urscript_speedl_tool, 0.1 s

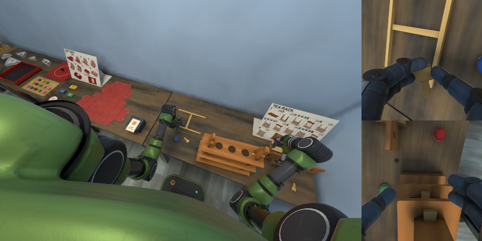R 540 680 189, 11 99 -9, -13 -8 -99, 66, tips 0 -42 145, 12 40 146, -12 41 146. L -15 825 470, 33 83 44, -23 52 -82, 11, tips 0 20 145, 12 -2 144, -12 -15 147. Base. Camera 1720, 0 86 51, 100 0 0

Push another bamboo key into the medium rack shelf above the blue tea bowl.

speedl(in_tool([0.000, 0.000, 0.000, 0.00, 0.00, 0.00]), a=5) # right
rq_move(121) # right
set_thumb([0.000, 0.000, 0.000]) # right
set_index([0.000, 0.000, 0.000]) # right
set_middle([0.000, 0.000, 0.000]) # right
speedl(in_tool([0.121, -0.008, -0.058, 0.01, 0.52, 1.15]), a=5) # left
rq_move(255) # left
set_thumb([0.000, 0.000, 0.000]) # left
set_index([0.000, 0.000, 0.000]) # left
set_middle([0.000, 0.000, 0.000]) # left
set_base([0.000, 0.000, 0.00])
